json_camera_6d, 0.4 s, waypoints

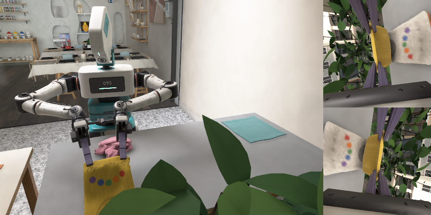R -276 216 814, 40 72 -56, 15 -66 -74, 8. L -154 201 853, 17 75 -64, -15 66 74, 7. Base. Camera 1478, 0 -92 -38
{"right": {"position": [-0.276, 0.216, 0.814], "rotation": [0.904, -0.212, 0.371, 0.148, -0.659, -0.737], "gripper": 0.008}, "left": {"position": [-0.154, 0.201, 0.853], "rotation": [-0.974, 0.027, -0.224, -0.151, 0.658, 0.737], "gripper": 0.007}, "base": [0.000, 0.000, 0.000]}

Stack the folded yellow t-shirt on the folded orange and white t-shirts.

{"right": {"position": [-0.294, 0.251, 0.886], "rotation": [0.906, -0.219, 0.362, 0.176, -0.583, -0.793], "gripper": 0.008}, "left": {"position": [-0.172, 0.237, 0.924], "rotation": [-0.972, 0.020, -0.235, -0.181, 0.576, 0.797], "gripper": 0.005}, "base": [0.000, 0.000, 0.000]}
